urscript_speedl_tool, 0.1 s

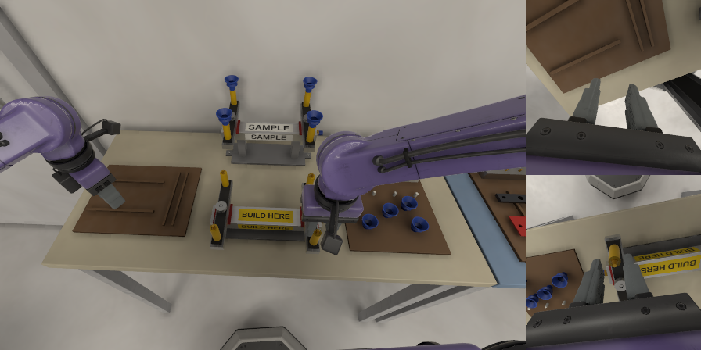R 117 469 222, 0 100 0, -100 0 4, 30. L -338 462 295, 0 100 0, 80 0 -60, 38. Base. Camera 1464, 0 79 61, 100 0 0

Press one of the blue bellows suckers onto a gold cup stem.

speedl(in_tool([-0.053, -0.111, 0.001, -0.02, -0.03, 0.01]), a=5) # right
rq_move(165) # right
speedl(in_tool([0.000, 0.000, 0.000, 0.00, 0.00, 0.00]), a=5) # left
rq_move(153) # left
set_base([0.000, 0.000, 0.00])
